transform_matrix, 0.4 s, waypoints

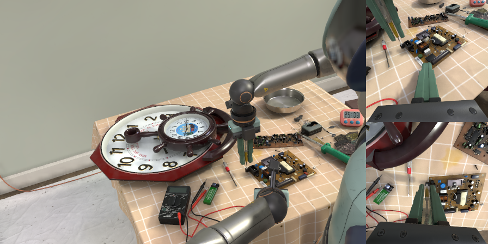R 391 -366 572, 0 0 -100, -76 -65 0, 12. L 299 -301 537, 21 -80 -56, -97 -25 0, 0. Camera 115 408 1247, 44 -72 -53, -89 -44 -14
right matrix: 0.647 -0.763 0.000 0.391 -0.763 -0.647 -0.003 -0.366 0.002 0.002 -1.000 0.572; gripper: 0.012
left matrix: 0.145 -0.968 0.206 0.299 -0.544 -0.252 -0.801 -0.301 0.827 0.005 -0.563 0.537; gripper: 0.000

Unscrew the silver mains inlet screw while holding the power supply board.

right matrix: -0.231 -0.973 -0.003 0.390 -0.973 0.231 0.000 -0.366 0.001 0.003 -1.000 0.568; gripper: 0.000
left matrix: 0.151 -0.967 0.205 0.300 -0.558 -0.254 -0.790 -0.300 0.816 0.005 -0.578 0.530
